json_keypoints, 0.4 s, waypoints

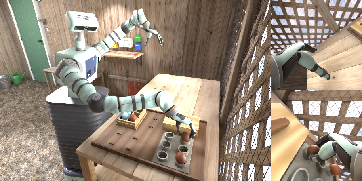R 718 -381 55, 13 -9 -99, 92 -36 16, 35, tips 13 15 104, 17 62 105, 4 63 106. L 544 110 387, 0 1 -100, -100 0 0, 81, tips 13 10 103, 18 -89 104, 3 -90 105. Base. Camera 580 -972 550, -14 90 -42, 99 14 -2
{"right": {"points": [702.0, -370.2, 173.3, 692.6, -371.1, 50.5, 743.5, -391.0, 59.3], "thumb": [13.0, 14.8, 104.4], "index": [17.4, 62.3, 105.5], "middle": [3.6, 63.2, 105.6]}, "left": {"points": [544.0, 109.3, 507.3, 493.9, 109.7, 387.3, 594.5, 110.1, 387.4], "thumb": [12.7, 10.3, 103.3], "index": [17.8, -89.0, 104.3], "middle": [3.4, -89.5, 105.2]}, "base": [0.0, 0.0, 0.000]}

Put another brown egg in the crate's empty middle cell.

{"right": {"points": [701.9, -370.3, 178.3, 700.0, -374.1, 56.8, 735.7, -388.1, 62.9], "thumb": [12.9, 20.1, 104.3], "index": [17.5, 59.3, 105.0], "middle": [3.6, 59.1, 104.5]}, "left": {"points": [543.8, 109.2, 507.5, 493.6, 109.6, 387.4, 594.2, 110.0, 387.5]}, "base": [-0.1, 0.0, 0.000]}
